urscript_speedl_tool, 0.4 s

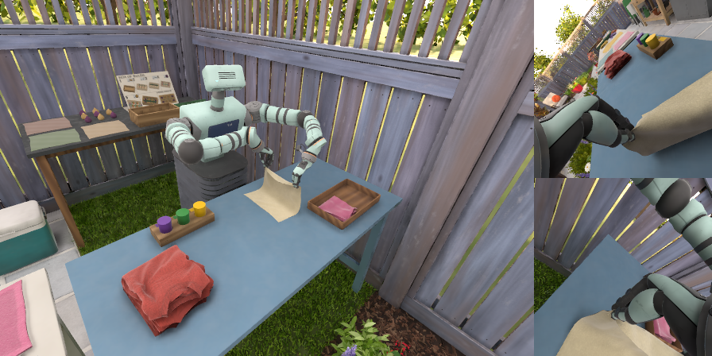R 24 632 1130, 2 100 0, 89 -2 45, 0, tips 12 33 105, 18 39 105, 4 40 106. L 157 632 962, -3 100 -1, 59 3 81, 0, tips 13 -33 105, 19 -43 106, 4 -42 106. Base. Camera 775, 2 53 85, 100 -4 0

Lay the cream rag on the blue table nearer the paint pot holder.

speedl(in_tool([0.008, 0.042, 0.047, -0.06, 0.01, 0.00]), a=5) # right
rq_move(255) # right
set_thumb([0.000, 0.000, 0.000]) # right
set_index([0.000, 0.000, 0.000]) # right
set_middle([0.000, 0.000, 0.000]) # right
speedl(in_tool([-0.012, 0.042, 0.044, -0.05, -0.02, 0.00]), a=5) # left
rq_move(255) # left
set_thumb([0.000, 0.000, 0.000]) # left
set_index([0.000, 0.000, 0.000]) # left
set_middle([0.000, 0.000, 0.000]) # left
set_base([0.000, 0.000, 0.000])
